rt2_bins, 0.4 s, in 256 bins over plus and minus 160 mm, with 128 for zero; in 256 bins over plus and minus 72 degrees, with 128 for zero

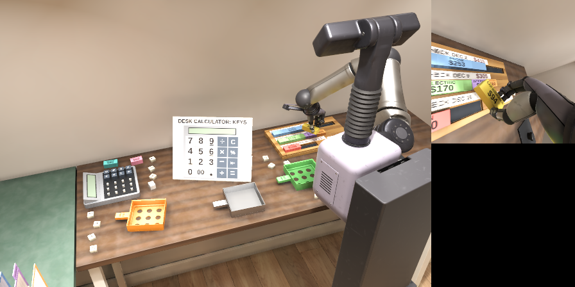R 476 -270 104, -10 -4 -99, 38 -92 0, 22, tips 13 22 104, 20 57 105, 5 56 105, -8 36 47. Base. Camera -510 660 995, 73 -36 -59, -47 -88 -5

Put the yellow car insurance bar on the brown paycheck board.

0 130 129 128 128 128 128 233 128 128 128 128 128 128 128 128 128 128 128 128 114 122 126
